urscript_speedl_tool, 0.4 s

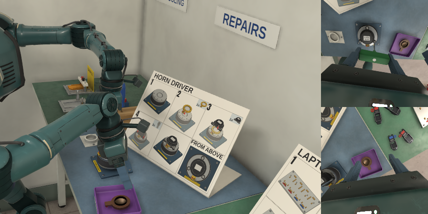R -38 560 768, 34 94 -1, 10 -4 -99, 80. L -112 528 978, 0 100 -1, 27 -1 -96, 75. Base. Camera 707, 4 42 91, 100 -9 0

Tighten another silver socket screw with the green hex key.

speedl(in_tool([0.000, 0.000, 0.000, 0.00, 0.00, 0.00]), a=5) # right
rq_move(69) # right
speedl(in_tool([0.002, 0.002, 0.001, 0.01, 0.01, -2.01]), a=5) # left
rq_move(103) # left
set_base([0.000, 0.000, 0.000])
